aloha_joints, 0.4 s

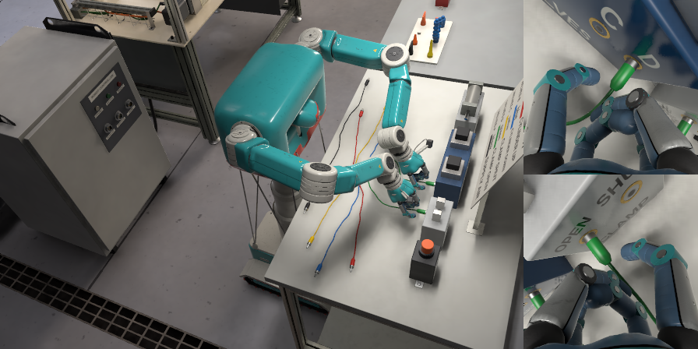R joints 98 41 -106 101 59 -55 -86, 555 -125 64, 55 3 -84, -84 -4 -55, 0, tips 0 15 98, 22 0 122, 0 -15 77, -22 0 122. L joints 92 20 -92 83 59 -70 -86, 551 -2 64, 55 2 -84, 83 2 55, 0, tips 0 -15 99, 23 0 123, 0 15 76, -23 0 123. Torso joints 454. Base. Camera 754 -1122 1437, -41 52 -75, 88 45 -16
[1.614, 0.347, -1.604, 1.453, 1.029, -1.228, -1.501, 0.00, 0.000, -0.015, 0.099, 0.023, 0.000, 0.123, 0.000, 0.015, 0.076, -0.023, 0.000, 0.123, 1.707, 0.715, -1.852, 1.758, 1.027, -0.954, -1.503, 0.00, 0.000, 0.015, 0.098, 0.022, 0.000, 0.122, 0.000, -0.015, 0.077, -0.022, 0.000, 0.122, 0.454, 0.000, 0.000, 0.000]

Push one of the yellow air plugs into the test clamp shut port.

[1.609, 0.349, -1.593, 1.456, 1.024, -1.238, -1.505, 0.00, 0.000, -0.023, 0.085, 0.024, 0.000, 0.123, 0.000, 0.017, 0.079, -0.023, 0.000, 0.123, 1.700, 0.720, -1.838, 1.762, 1.027, -0.964, -1.510, 0.00, 0.000, 0.024, 0.085, 0.023, 0.000, 0.123, 0.000, -0.017, 0.080, -0.023, 0.000, 0.122, 0.458, 0.000, 0.000, 0.000]
